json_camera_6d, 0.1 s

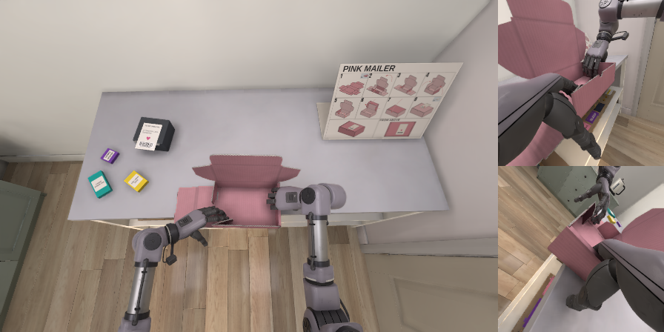R 127 144 808, 1 21 98, -100 1 1, 60, tips 15 9 125, 24 84 127, 5 84 125, -14 84 121, -36 84 109. L -121 227 766, 55 43 71, -59 81 -3, 96, tips 15 12 123, 26 -106 124, 5 -106 125, -16 -106 122, -40 -103 103. Base. Camera 1605, 0 -36 -93
{"right": {"position": [0.127, 0.144, 0.808], "rotation": [0.006, 0.977, -0.214, -1.000, 0.007, 0.007], "gripper": 0.060, "thumb": [0.015, 0.009, 0.125], "index": [0.024, 0.084, 0.127], "middle": [0.005, 0.084, 0.125], "ring": [-0.014, 0.084, 0.121], "little": [-0.036, 0.084, 0.109]}, "left": {"position": [-0.121, 0.227, 0.766], "rotation": [0.590, 0.403, -0.700, -0.588, 0.808, -0.030], "gripper": 0.096, "thumb": [0.015, 0.012, 0.123], "index": [0.026, -0.106, 0.124], "middle": [0.005, -0.106, 0.125], "ring": [-0.016, -0.106, 0.122], "little": [-0.040, -0.103, 0.103]}, "base": [0.000, 0.000, 0.000]}

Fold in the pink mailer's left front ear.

{"right": {"position": [0.129, 0.154, 0.820], "rotation": [0.011, 0.976, -0.216, -0.999, 0.022, 0.050], "gripper": 0.059, "thumb": [0.015, 0.009, 0.125], "index": [0.024, 0.083, 0.127], "middle": [0.005, 0.084, 0.126], "ring": [-0.014, 0.084, 0.121], "little": [-0.036, 0.084, 0.109]}, "left": {"position": [-0.127, 0.210, 0.737], "rotation": [0.591, 0.390, -0.706, -0.579, 0.815, -0.034], "gripper": 0.096, "thumb": [0.014, 0.013, 0.123], "index": [0.026, -0.107, 0.124], "middle": [0.005, -0.106, 0.125], "ring": [-0.016, -0.106, 0.122], "little": [-0.040, -0.103, 0.103]}, "base": [0.000, 0.000, 0.000]}
